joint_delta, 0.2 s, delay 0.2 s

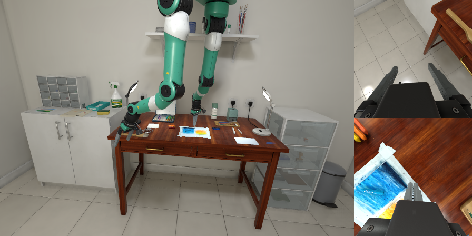R joints 50 6 54 -3 -48 -31, 189 -438 33, 10 -18 -98, -29 -94 15, 2. L joints 0 -6 75 0 -41 0, 330 200 83, 48 0 -88, 0 -100 0, 80. Torso joints 468. Base. Camera -379 781 517, 49 -81 -31, -85 -53 4

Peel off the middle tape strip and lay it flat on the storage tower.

R499503500504488294503 B500500500
